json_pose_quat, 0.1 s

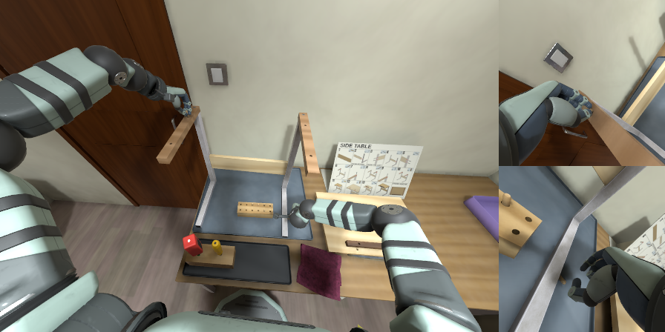R 518 -168 51, 0 0 -100, 95 -31 1, 9, tips 14 24 90, 15 55 91, 5 37 63, -8 34 56. L 644 283 509, 10 -11 -99, -97 23 -12, 0, tips 12 -35 103, 20 -46 105, 5 -41 103, -8 -36 47. Base. Head 6 48. Camera 134 9 821, 67 6 -74, 10 -100 0
{"right": {"position": [0.518, -0.168, 0.051], "rotation": [0.002, 0.809, 0.588, 0.002], "gripper": 0.009, "thumb": [0.014, 0.024, 0.090], "index": [0.015, 0.055, 0.091], "middle": [0.005, 0.037, 0.063], "ring": [-0.008, 0.034, 0.056]}, "left": {"position": [0.644, 0.283, 0.509], "rotation": [0.007, -0.616, 0.784, -0.074], "gripper": 0.000, "thumb": [0.012, -0.035, 0.103], "index": [0.020, -0.046, 0.105], "middle": [0.005, -0.041, 0.103], "ring": [-0.008, -0.036, 0.047]}, "base": [0.000, 0.000, 0.000], "head": [0.097, 0.835]}

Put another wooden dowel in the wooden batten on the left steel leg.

{"right": {"position": [0.518, -0.169, 0.051], "gripper": 0.010, "middle": [0.006, 0.036, 0.062]}, "left": {"position": [0.644, 0.284, 0.507], "thumb": [0.014, -0.046, 0.099], "index": [0.018, -0.038, 0.102], "middle": [0.005, -0.040, 0.103], "ring": [-0.008, -0.035, 0.048]}}
